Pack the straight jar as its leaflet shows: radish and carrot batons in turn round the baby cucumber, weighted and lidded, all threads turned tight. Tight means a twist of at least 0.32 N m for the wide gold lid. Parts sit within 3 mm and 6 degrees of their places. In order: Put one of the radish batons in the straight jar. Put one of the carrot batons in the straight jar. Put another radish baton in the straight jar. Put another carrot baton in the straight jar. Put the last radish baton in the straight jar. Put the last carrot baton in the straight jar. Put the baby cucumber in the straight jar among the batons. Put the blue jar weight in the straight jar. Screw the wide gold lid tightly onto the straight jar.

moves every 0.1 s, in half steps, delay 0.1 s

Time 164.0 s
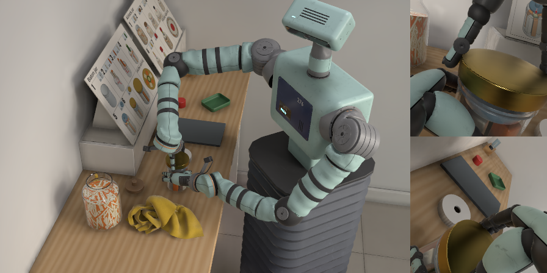C538 R474812618507600503532495595080t511491603i518588605m503586605e474739658 L474828618484550585598500519076t513507604i518415605m504421606e562795540

R505504504500588500500t503525504i499486503
R503504503501596498500
R503502503501600498500m500492501
R506502502500600500500
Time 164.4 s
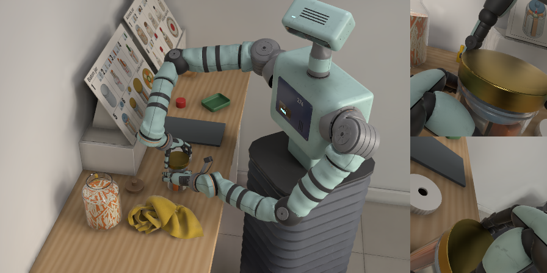C538 R474812618508600497586495551080t512493604i518587605m503586605e475739666 L474828618483550585598501519076t513507604i517415606m504421606e562795540

R506504502498600499500
R504502501498600499500
R504502500500600500500
R504502500498600499500
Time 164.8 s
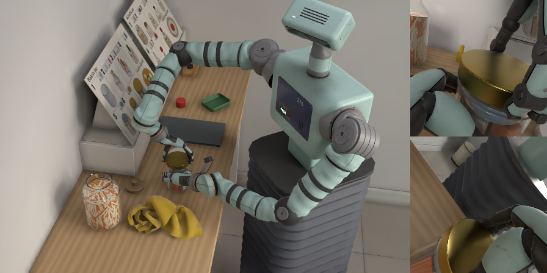C538 R475812618503600493598496479080t513493604i518587605m503586605e480740682 L474828618484550585598501519076t513508604i517415606m504421606e562795540

R504502500498600499500e534486575
R505502498498600499500t500522503
R503502497498600499500
R503504499498598499500
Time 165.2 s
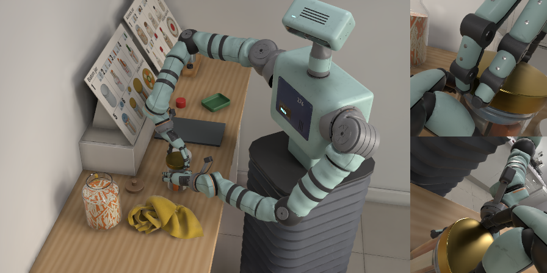C538 R475812618497600493556496417080t514493604i519587605m503586605e487735697 L474828618484550585598501519076t513507604i517415606m504421606e562795540

R503504499500596500500e516454525
R501504498499578502500 Le494496498
R503502497496558500500t498521503i498485504m501491501e508490507
R504502495496550499500
